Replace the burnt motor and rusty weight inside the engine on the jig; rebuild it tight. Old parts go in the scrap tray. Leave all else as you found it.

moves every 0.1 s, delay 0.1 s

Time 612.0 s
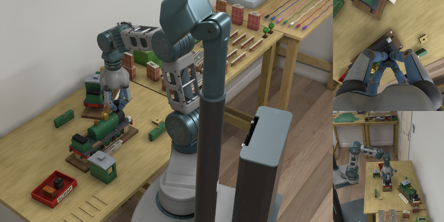C537 R447744587500600499586500449012t500485657i516500657m500516657r485500657e497656541

hold
hold
R500500500500497500500t500504498i492500496m500493496r508500496
R500500500500492500500t500499500i499500500m500499500r499500500
R500499500500482500500t500498500i502500500m500502500r498500500
R500500500500471500500t500496500i504500500m500504500r496500500
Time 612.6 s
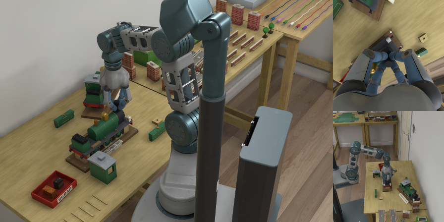C537 R447744587500600499587500451014t500484657i516500658m500517657r484500658e497656541

R500500500500457500500
R500500500500447500500i503500500m500503500
R500500500500442500500t500498500i502500500r497500500
R500500500500441500500r498500500
R500500500500441500500e504502503
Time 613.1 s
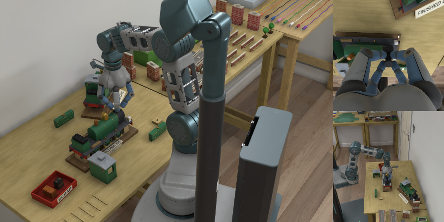C537 R447744587500600500596500526022t500480657i521500658m500521657r480500658e498656541

R500500500500441500500
R501500500500441500500
R499500500500441500500
R499500500500441500500
R500500500500441500500
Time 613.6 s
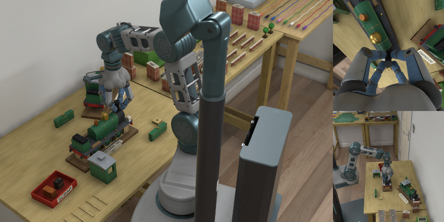C537 R447744587501600500524500597023t500479657i521500658m500521658r478500658e499657542

R500500500500441500500
R500500500500440500500
R500500500499440500500e503504502
R500500500500441500500
R501500500500441500500
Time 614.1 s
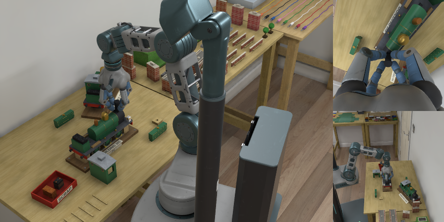C537 R447744587500600500427500568023t500479657i521500658m500521658r478500658e500657542

R500499500500441500500
R500500500500441499500
R500500500500441500500
R500500499500441500500
R500500500500441500500
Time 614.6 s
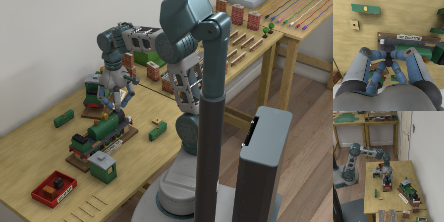C537 R447744587500600500405500470023t500479657i521500658m500521658r478500658e500658543

R500500500500441500500
R500500500500441500500
R500500499501441500500
R499500499501441500500e502504501
R500500500500441500500
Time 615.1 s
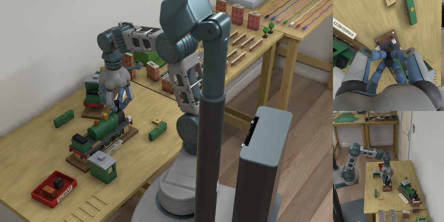C537 R447744587500600500480500402023t500479657i521500658m500521658r478500658e500658543

R501500500500445500500
R499500500500464500500
R499500500500485500500
hold
hold
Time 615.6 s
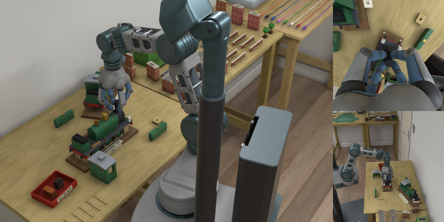C537 R447744587500600500552500415023t500479657i521500658m500521658r478500658e501659543

hold
R500500500500502500500t500504501i495500500m500495500r506500500
R500500500500503500500
R500500500500504500500t500505500i495500500m500495500r506500500
R500500500500507500500t500506500i494500500m500495500r506500500
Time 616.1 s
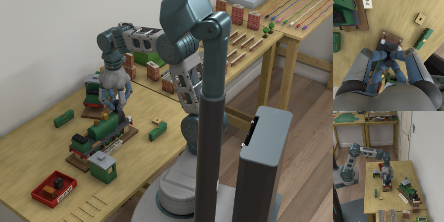C537 R447744587500600500550500413018t500482658i518500658m500518658r482500658e501659543

R500500500500516500500t500506500i499500500m500500499r501500500
R500500500500526500500t500503498i494500497m500494497r507500497
R500501499500540500500t500506495i488500493m500487493r513500492
R500500499500552500500t500509493i483500490m500482491r518500490
R500500500500558500500i484500491m500484492r516500491
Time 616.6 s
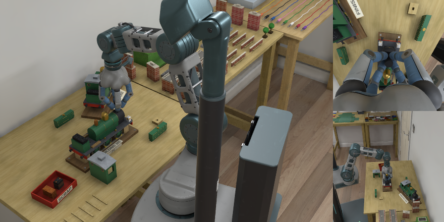C537 R447744587500600500514500401013t500484658i516500658m500517657r484500658e501659543

R500499500500560500500t500509495
R500499500500560500500t500509496e500501500
R499499500500559500500
R500499500500559500500
R499499500500560500500
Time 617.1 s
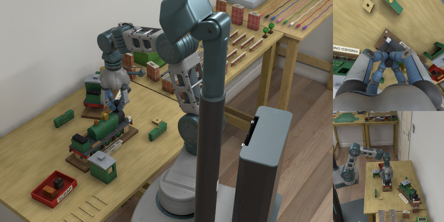C537 R447744587500600500421500438012t500485657i516500657m500516657r485500658e500658543

R499499500500560500500
R500500500500559500500
R500499500500559500500e500501501
R499499500500559500500
R500499500500559500500
